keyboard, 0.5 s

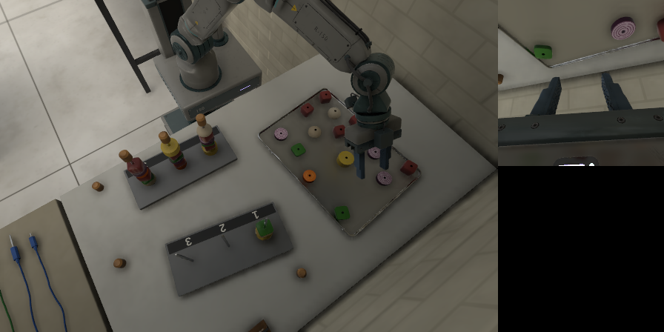R 288 595 251, 22 80 -56, 93 0 37, 54. Base. Camera 712, -1 92 40, 100 1 0

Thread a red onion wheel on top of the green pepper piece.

> d62 f28 w30
